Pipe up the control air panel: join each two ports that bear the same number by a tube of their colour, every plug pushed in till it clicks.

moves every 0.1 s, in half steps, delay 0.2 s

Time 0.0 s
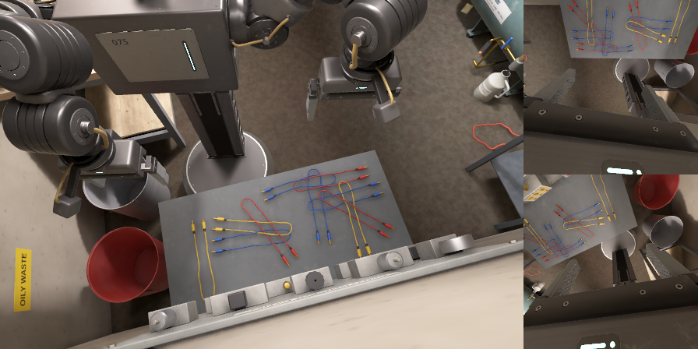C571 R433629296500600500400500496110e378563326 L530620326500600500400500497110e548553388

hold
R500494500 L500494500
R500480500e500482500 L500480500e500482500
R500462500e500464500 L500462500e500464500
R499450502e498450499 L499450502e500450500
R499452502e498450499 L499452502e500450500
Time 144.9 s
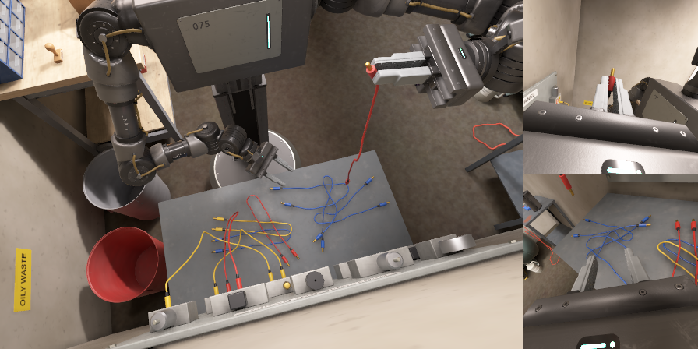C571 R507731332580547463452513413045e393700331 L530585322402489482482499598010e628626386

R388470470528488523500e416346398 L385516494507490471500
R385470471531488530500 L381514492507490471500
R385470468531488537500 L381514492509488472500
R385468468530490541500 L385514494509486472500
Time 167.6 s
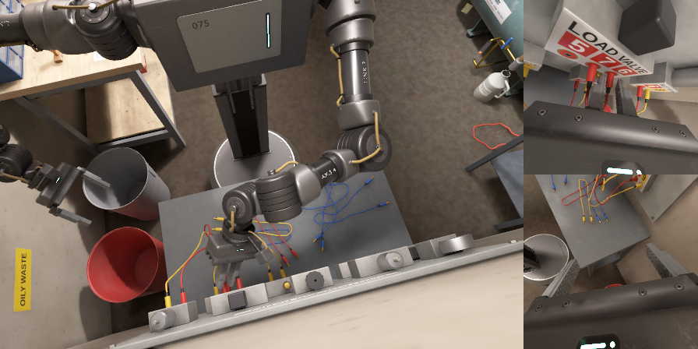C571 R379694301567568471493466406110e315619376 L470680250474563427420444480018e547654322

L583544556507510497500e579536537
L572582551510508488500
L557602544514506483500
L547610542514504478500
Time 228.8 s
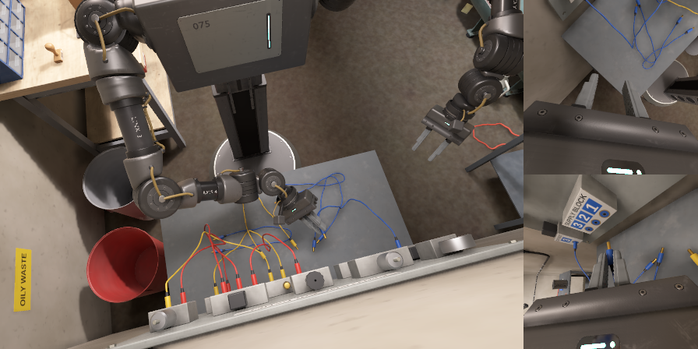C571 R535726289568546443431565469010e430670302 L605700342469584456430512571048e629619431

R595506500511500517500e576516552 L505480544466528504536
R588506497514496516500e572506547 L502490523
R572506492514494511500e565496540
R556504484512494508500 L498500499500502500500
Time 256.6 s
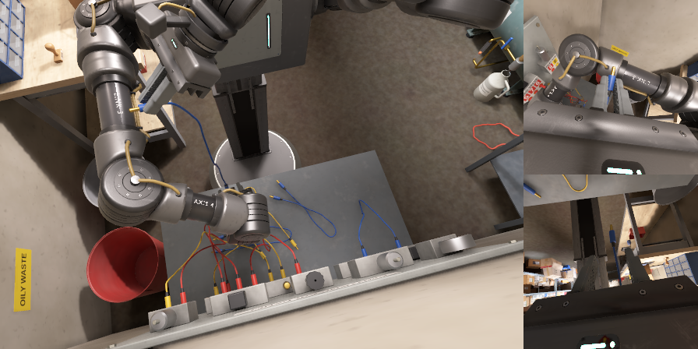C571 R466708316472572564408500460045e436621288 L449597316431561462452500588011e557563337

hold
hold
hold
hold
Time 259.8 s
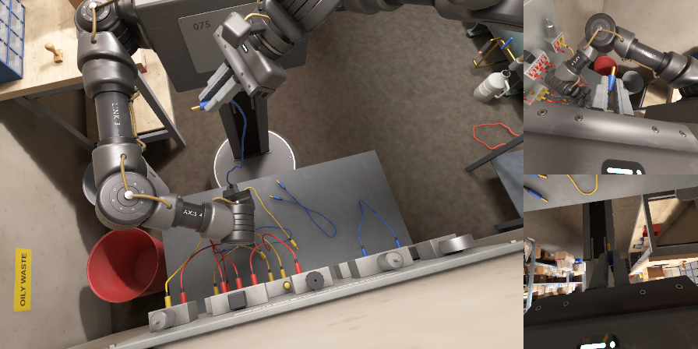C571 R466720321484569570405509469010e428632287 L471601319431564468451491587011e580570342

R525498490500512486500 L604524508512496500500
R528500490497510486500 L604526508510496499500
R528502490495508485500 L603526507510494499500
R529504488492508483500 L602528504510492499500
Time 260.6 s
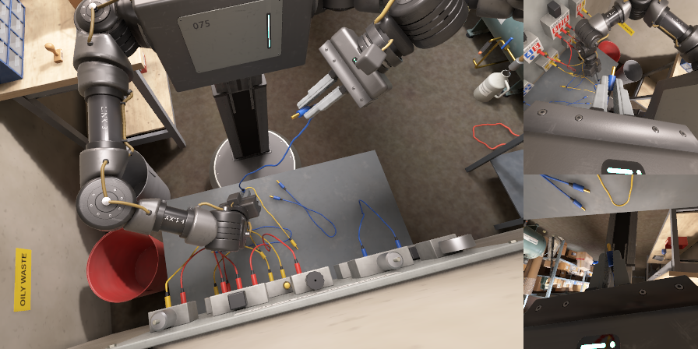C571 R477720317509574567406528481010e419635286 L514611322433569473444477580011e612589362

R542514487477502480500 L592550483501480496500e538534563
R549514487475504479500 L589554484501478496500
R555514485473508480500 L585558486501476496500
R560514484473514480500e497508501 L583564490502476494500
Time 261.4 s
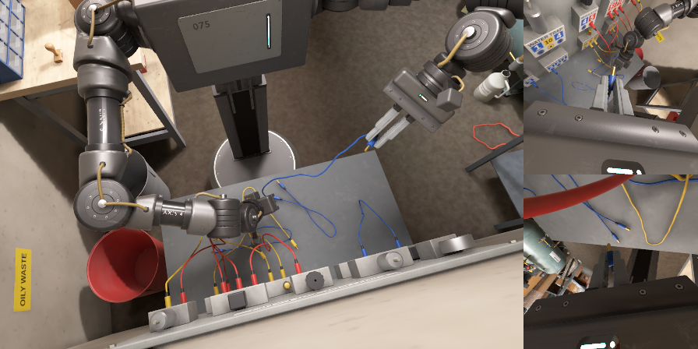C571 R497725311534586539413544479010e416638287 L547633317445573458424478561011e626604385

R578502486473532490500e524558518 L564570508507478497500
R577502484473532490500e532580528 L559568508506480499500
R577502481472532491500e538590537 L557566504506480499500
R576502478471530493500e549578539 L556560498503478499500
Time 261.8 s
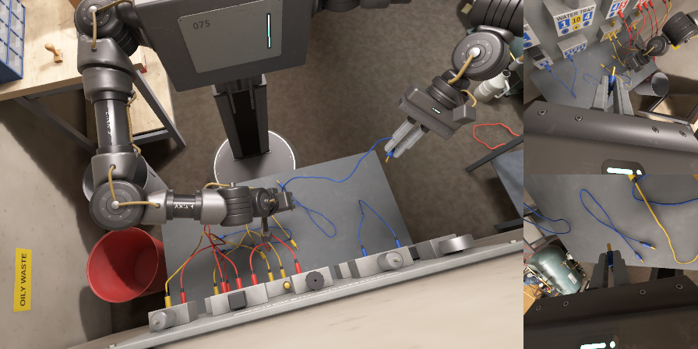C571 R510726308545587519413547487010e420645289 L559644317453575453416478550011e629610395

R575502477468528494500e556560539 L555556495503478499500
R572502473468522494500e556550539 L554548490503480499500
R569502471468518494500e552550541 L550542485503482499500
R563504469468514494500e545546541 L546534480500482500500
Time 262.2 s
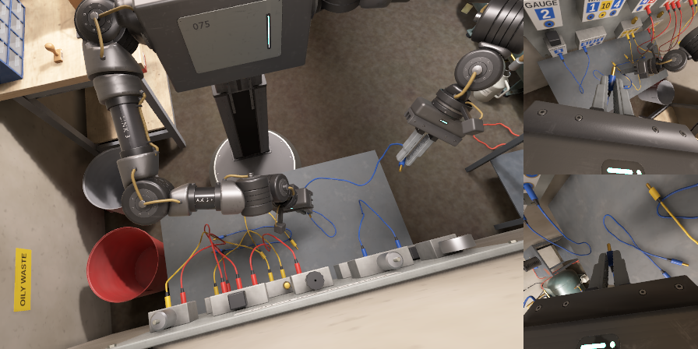C571 R526726303551586490414550496010e429659295 L571658317460576449410477536011e631616403

R558504469469512492500e538540537 L541530477499482502500
R553504470469508492500e530532531 L538522475499484502500
R550504471471506493500e526524526 L536518473499486502500
R550504468471504493500e526514522 L534514470499486502500
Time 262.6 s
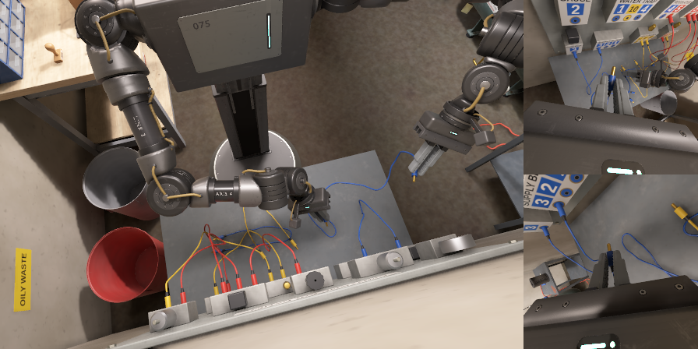C571 R538727297552580469415553494010e438668303 L580664313466576445406476525011e631618406

R548504467472504491500 L534514470499486502500
R548504462472502491500 L534512470496486502500
R549502458472502491500 L533512471496488502500
R544502457477502492500 L527510477497490501500
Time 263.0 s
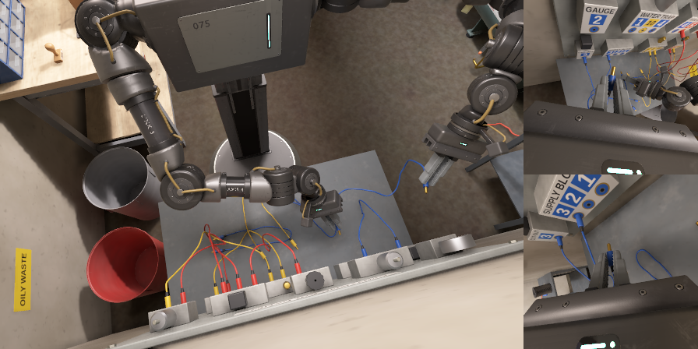C571 R547727291554570453417555487010e443671307 L587667307470575441405475517011e631619405

R536500459481500492500 L521508483500492500500
R521498471489500495500 L511504490500494500500
hold
R499500497
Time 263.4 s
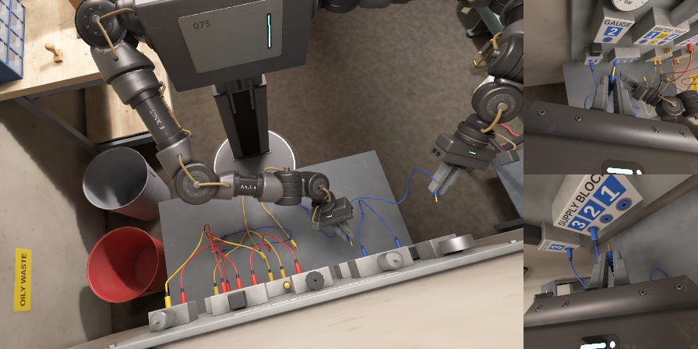C571 R555728283556560443420556480010e451668309 L592669303473574439404474511011e631620404

hold
hold
hold
hold
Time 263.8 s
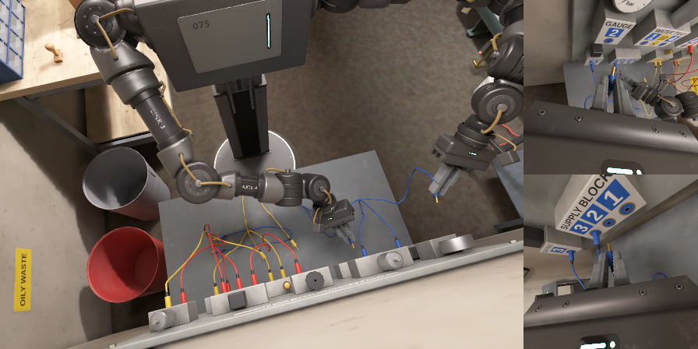C571 R555728282556559443420556480010e452667309 L592669302474574438404474510011e631620403

L498500496
hold
hold
hold
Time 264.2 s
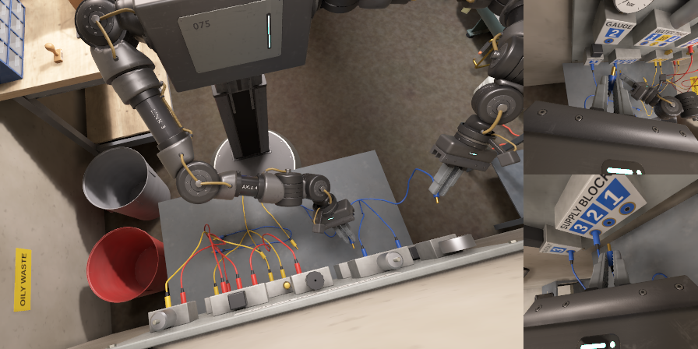C571 R555728282556560443420556480010e452667309 L592669302473574438404474510011e631620403

R491496480497500501500
R487492461496502499500e490486486
R489492455e494484487
R500496464
R505500477
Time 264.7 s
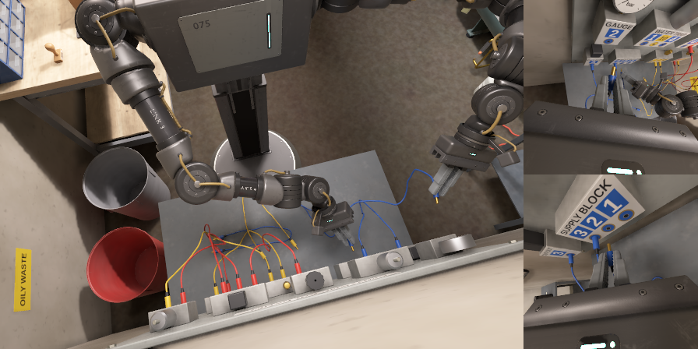C571 R554727279556559442420556479010e451667308 L592669302474574438404474510011e631621403

R507500485
R504500486498500499500
R502500482
R503500473498502499500
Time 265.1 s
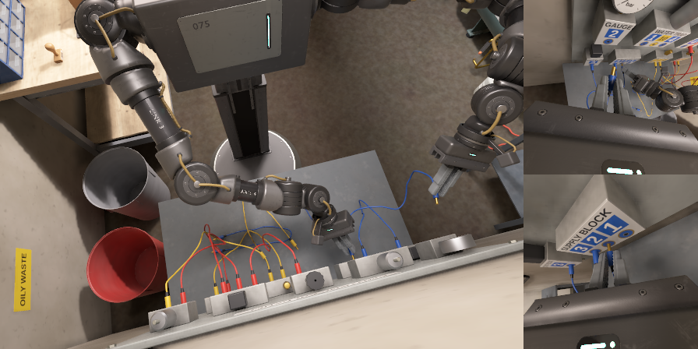C571 R555727274556558441420556479010e452665308 L592669302474574438404474510011e631621403

R505502467498504499500
R502504463496506499500
R502504456
R502506449496506499500
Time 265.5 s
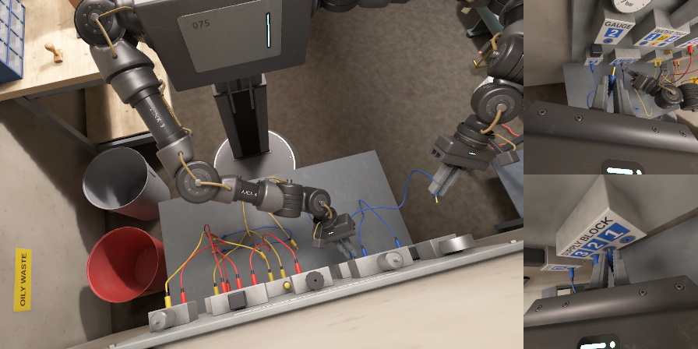C571 R555727272556558441420556479010e453665308 L592669302474574438404474510011e631621403

R499506450496508499500 L501504491
R499508447
R498508444
R498508444
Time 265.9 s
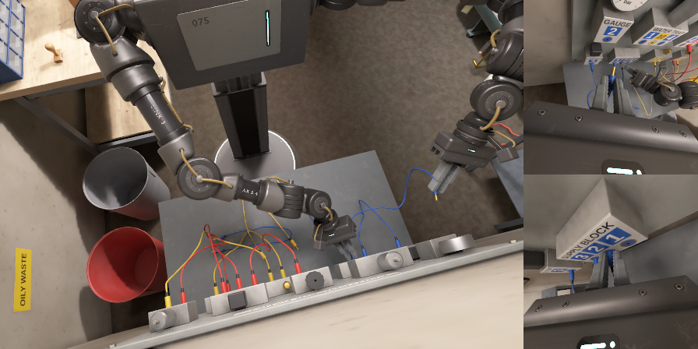C571 R555727270556558441420556479010e454665309 L591668304474574438404474510011e631621403

hold
L503506485
R498508448
R498504466496506499500e508492498
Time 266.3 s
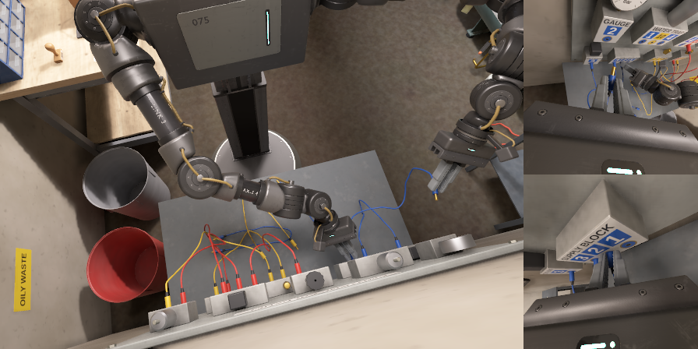C571 R556727270556558441420556479010e454665309 L591668304474574438404474510011e631621403

R498502482497504501500
R498500496500500500500
R498498503 L499502494
R498498506500498500500
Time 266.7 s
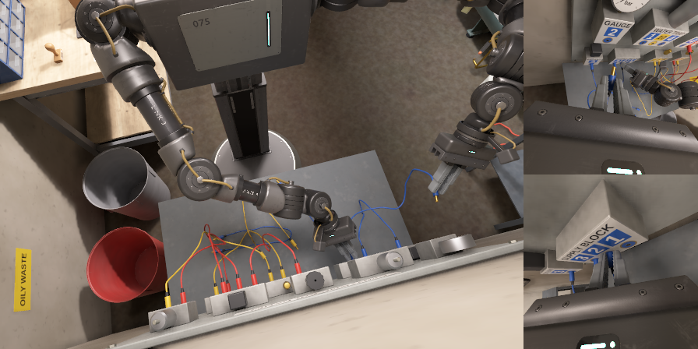C571 R556727270556558441420556479010e454665308 L592669303474574438404474510011e631621403

L498498503
hold
hold
hold
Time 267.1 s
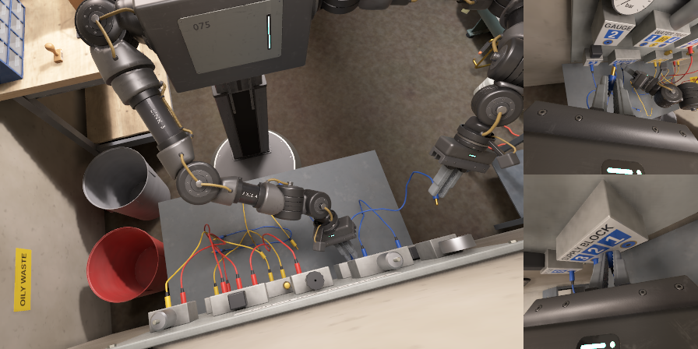C571 R556727270556558441420556479010e453665308 L592669301473574438404474510011e631621402

R498498506502500501510
R498498506502500501508
hold
hold
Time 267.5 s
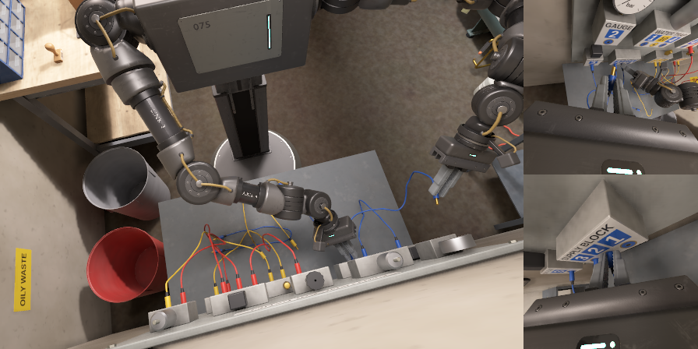C571 R556727270556558441420556479011e453665308 L592669302473574438404474510011e631621403

R489492510 L495506492503496499500
R472476525500498500500 L488518478507486497500
R446464539498494503500e441486459 L478530464510476495500
R421460544496488509500e420480450 L466540454513472494500
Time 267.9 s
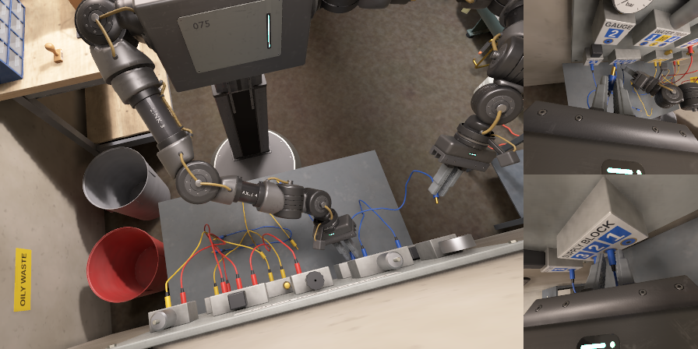C571 R555726271556558441420556479018e452665308 L592669302474574438404474509011e631621402

R401462546497482515506e407480452 L463546457513472494500
R393466547498480518500e403484458 L468548472512472496500
R393466547495478518500e404484464 L480542482509472497500
R392468549494476520500e411484471 L493532481506478499500
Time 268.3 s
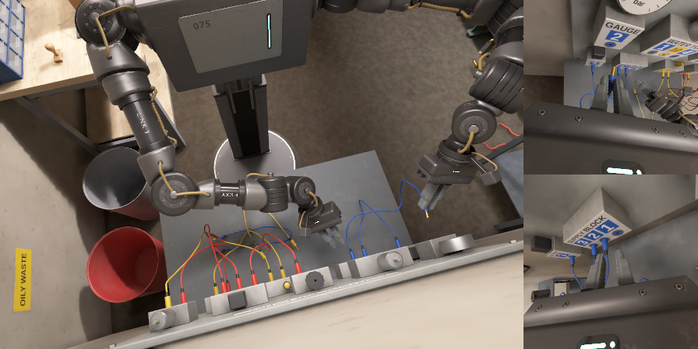C571 R545720279557560443419553474018e438662299 L588675295484579441403476494011e628622387

R390468545491474521500e411480476 L500522481506486499500
R387470541491474521500e413476477 L502510487503494499500
R386476533491472518500e409466479
R381480530491470518500
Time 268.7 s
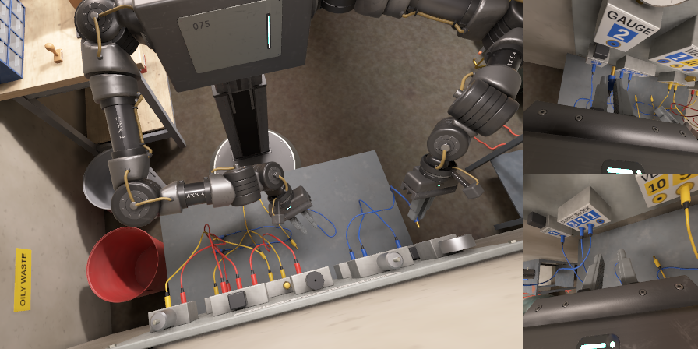C571 R522713289557565451418540459024e421659294 L584683290496583444405479476011e625624377

R378484523488466518500
R378486519489464517500
R378490509487462516500
R376492503487460513500e340476537
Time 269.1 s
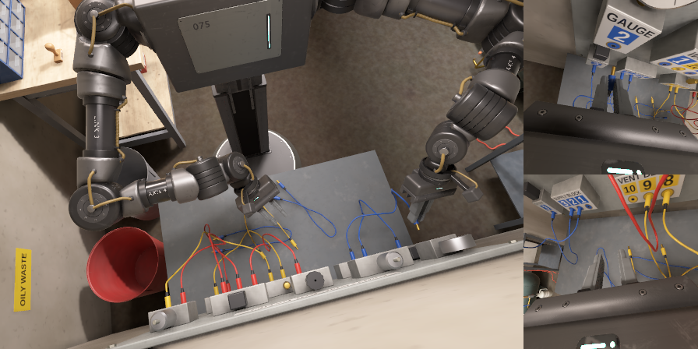C571 R500709295559569458424528441024e402653291 L584684290496583444405479476011e625624376

R377496499485460512500
R377498494485458509500
R380500491483458508500
R381498492484460506500
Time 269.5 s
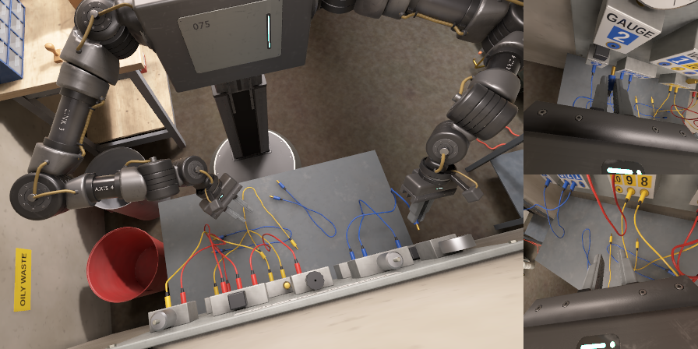C571 R477707296562571467440515422024e372648297 L584684290496583444405479476011e625624376

R380496494482464505500
R379492495482468505500
R380490498482472505500
R377488501482474505500
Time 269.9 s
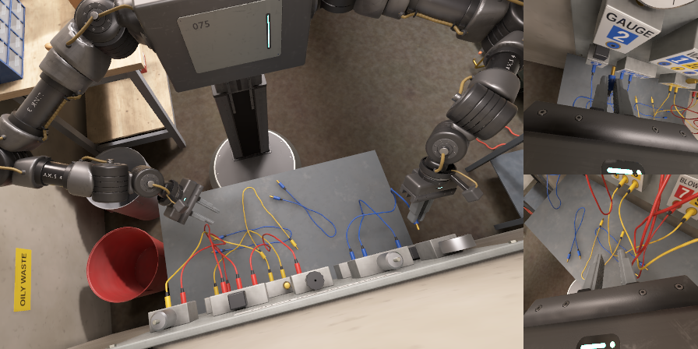C571 R454707295566571476462504408024e346643313 L584684290496583444405479476011e625624376

R381486504482478505500
R380484505482482505500
R381482506483486504500
R380478508483488504500
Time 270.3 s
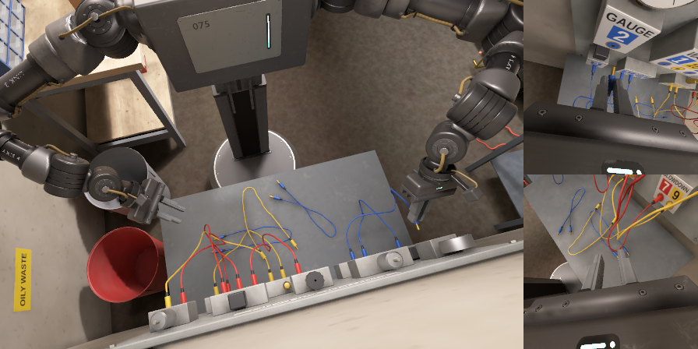C571 R430704295567571479479491403024e329633332 L584684290496583444405479476011e625624376

R384476510482490502540
R383476512482492502540
R383476512483494504540e476456596
R389478514484494502540e482462591
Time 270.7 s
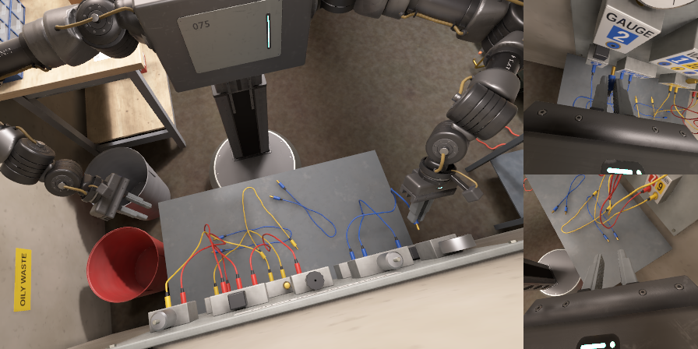C571 R408700297568570477487480403024e319623351 L584684290496583444405479476011e625624376

R401478510486496500540e490474577
R418484509489496502540e493476558
R445488505492498502540
R473494501496498502540
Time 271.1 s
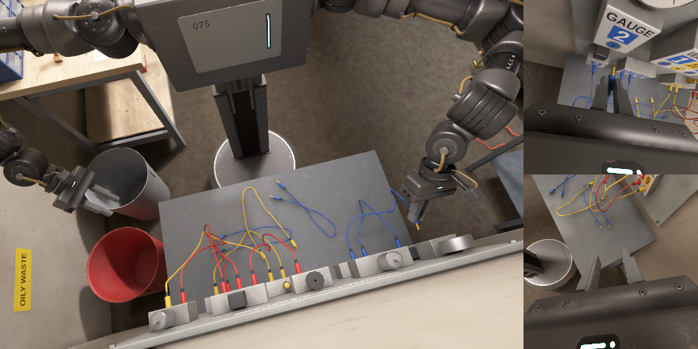C571 R386696300568568472492469405042e316615369 L584684290496583444405479476011e625624376

R493500500500500500540
R501500498500500500528
hold
hold
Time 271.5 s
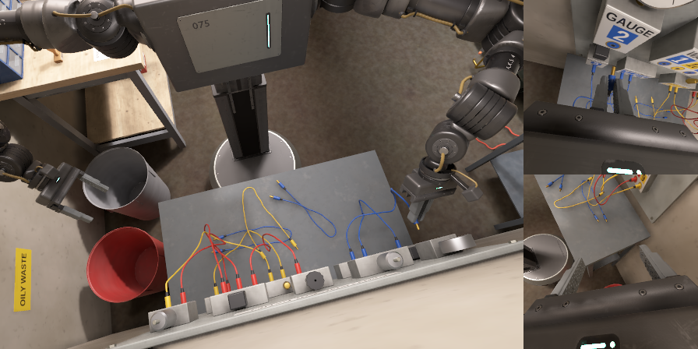C571 R379694300567568470493466406097e315613374 L584684290496583444405479476011e625624376

hold
L512494489
L525488476500498500500
L525490469
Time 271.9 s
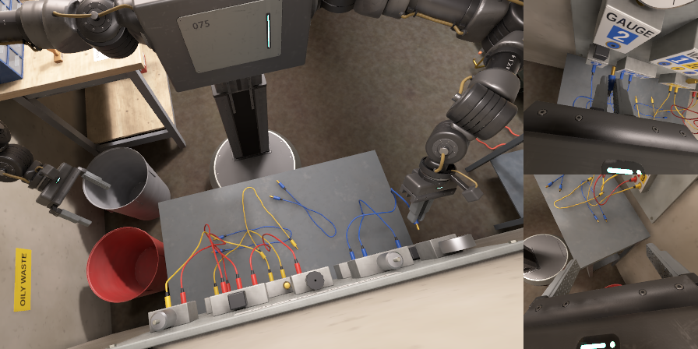C571 R379694300567568470493465406110e315613374 L584684290496583444405479476011e625624376

L514496471
L507500478
L505500484
L504498486
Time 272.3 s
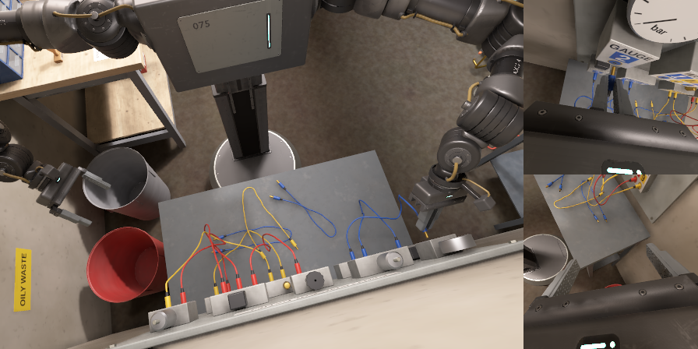C571 R379694300567568470493466406110e315613374 L588682284497583444405479475011e624623374

L503498485
L505500477498500499500
L507500474496498499500
L507500471
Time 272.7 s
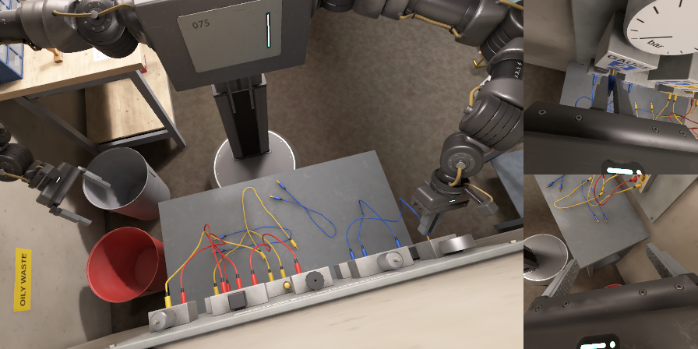C571 R379694301567568470493465406110e315613374 L589682282497583445405480475011e623623372

L508500469493498500500
R501502498 L510500463
R502502494 L510500463491498499500e494498491
R502502494 L510500463
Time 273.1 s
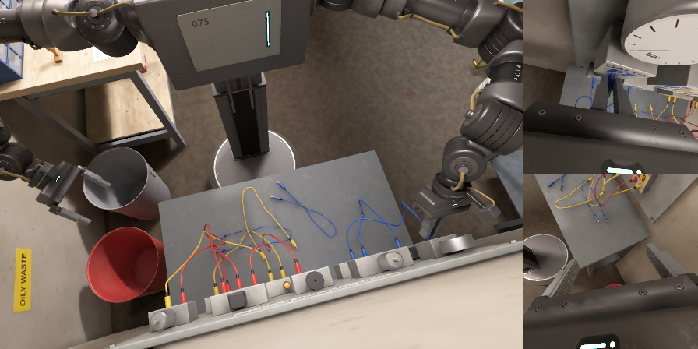C571 R379694301567567470493465407110e315613374 L589682280497583444405479475011e622624371

L509500461
hold
hold
L509500461
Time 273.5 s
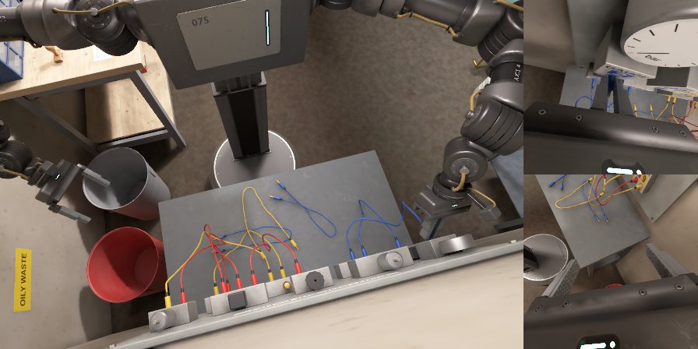C571 R379694302567567470493465407110e315613374 L589682280497583444405479475011e622623370

L510500463
L505500474494498498500
L502500487496498499500
L501500496498500499500
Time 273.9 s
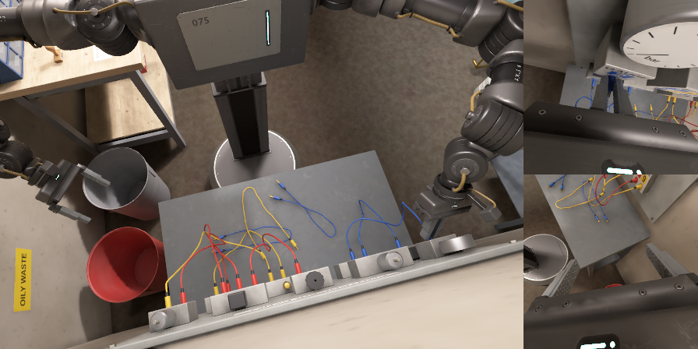C571 R379694302567567470493465407110e315613374 L589682279497583444405479475011e622623370

R503504492 L499500502500500500500
L498500503
hold
hold
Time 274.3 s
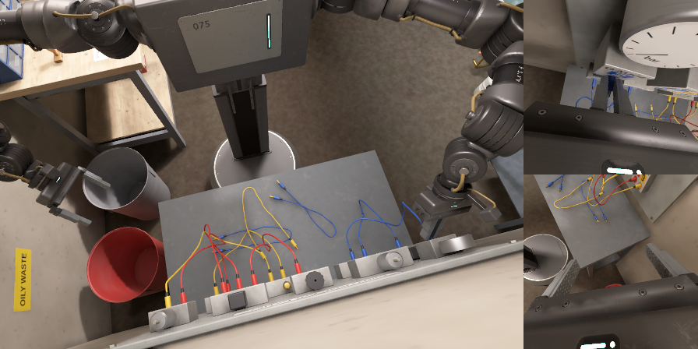C571 R379694301567568470493465406110e315613374 L589682279497583444405480475011e622623370

R500498500 L498500503502500501510
L498500503502500501508
R499500502 L498500503
R499500502
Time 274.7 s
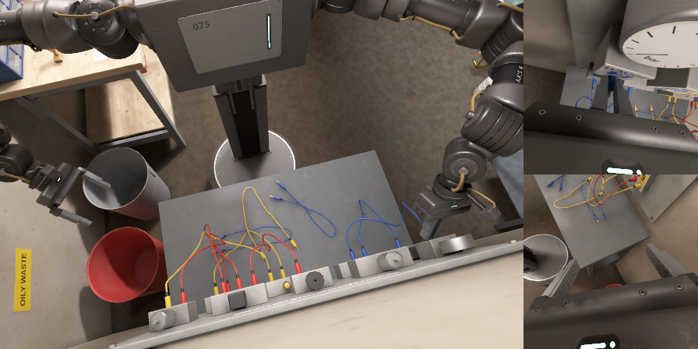C571 R379694300567568470493466406110e315613374 L589682279497583445405480475016e622623371

L501498503
L497480515500502500500
L490468530500506500500
L460488536499518497500
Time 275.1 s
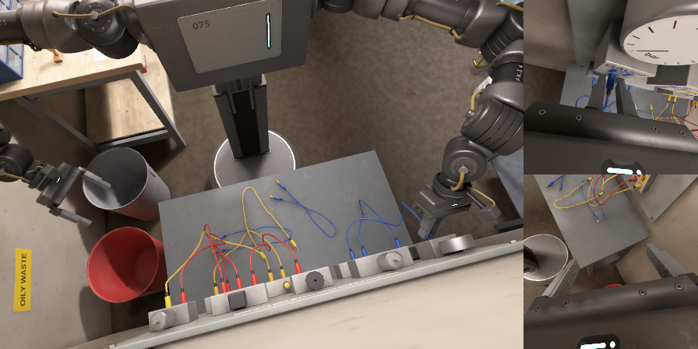C571 R379694300567568470493465406110e315613374 L589682280497583445405480475019e622623371

L429526532499532494508
L407556526500542493500
L401568519500546493500e488530478
L403572518500546493500
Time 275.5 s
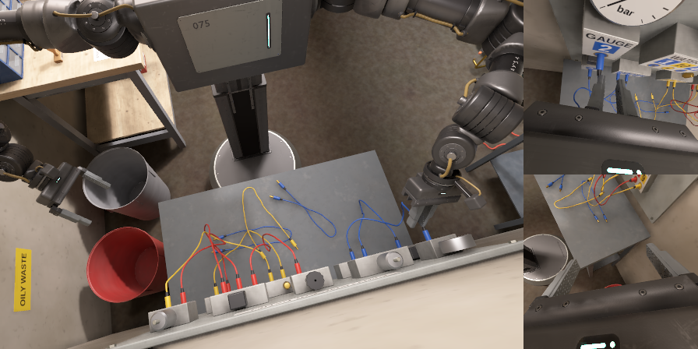C571 R379694301567568470493465406110e315613374 L580682287491583445402482489020e623622373

L405574522499546494500
L407572526496548495500
L409574529495550497500
L412576536495552497500
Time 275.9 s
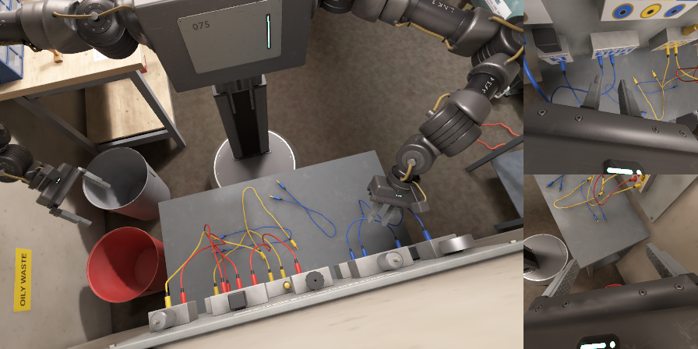C571 R379694300567568470493466406110e315613374 L562696290479584449403487519027e621629369

L417578539494554498500
L418580545493558500500
L423580548492558502500e485548497
L425582554492560502500e482550495
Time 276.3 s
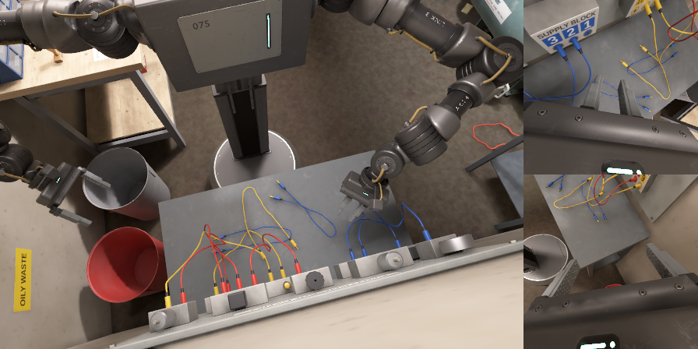C571 R379694300567568470493465406110e315613374 L547708296466583455413490547027e618639366

L426582555493562503500e476550489
L427582553493564503500e470552483
L426584552491564503500e463550473
L427584550491564503500
